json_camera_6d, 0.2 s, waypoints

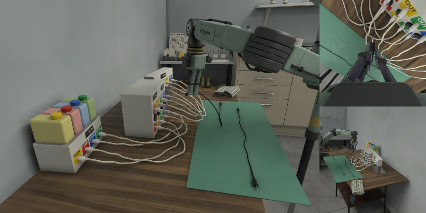R 133 -69 907, -4 94 33, -44 -31 84, 11. Base. Camera 1229, -4 -93 -37
{"arm": {"position": [0.133, -0.069, 0.907], "rotation": [-0.899, 0.107, -0.425, -0.436, -0.314, 0.843], "gripper": 0.011}, "base": [0.000, 0.000, 0.000]}

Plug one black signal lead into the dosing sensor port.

{"arm": {"position": [0.118, -0.095, 0.941], "rotation": [-0.955, 0.050, -0.292, -0.291, -0.351, 0.890], "gripper": 0.000}, "base": [0.000, 0.000, 0.000]}
